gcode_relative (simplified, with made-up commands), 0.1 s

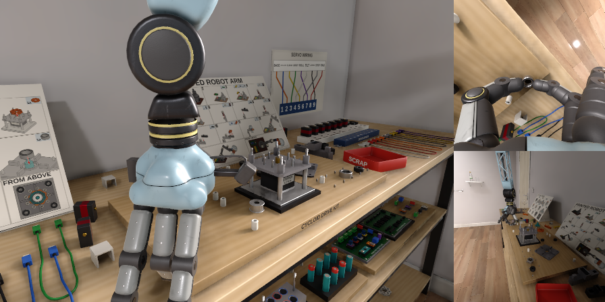R 390 596 30, 0 0 -100, -74 68 0, 15, tips 0 -23 158, 30 119 162, 0 16 160, -30 119 162. Camera 73 726 293, 80 -53 -29, -55 -83 -1

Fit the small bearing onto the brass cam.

G91 G1 X0.0 Y0.0 Z0.0 A0.0 B0.0 C0.0 S0.6
M100 (index) 0.0 -1.3 1.8
M100 (middle) 0.0 -2.2 -1.2
M100 (ring) 0.0 -1.8 1.4
